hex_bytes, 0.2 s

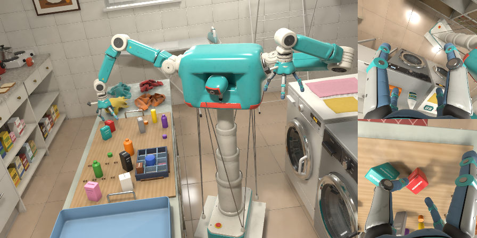R -556 882 1759, -1 100 0, 62 0 78, 50, tips 0 -32 123, 96 0 108, 0 32 123, -95 0 110. L 370 574 1227, 0 100 0, -95 0 31, 126, tips 0 73 123, 73 0 123, 0 -73 123, -73 0 123. Base. Camera 996, -6 47 88, 99 12 0

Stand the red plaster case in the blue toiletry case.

7E97FD88680C7DB8019AC800800800800800800800800800800800800800800800800800800000800800800800800800800800800800800800800800800
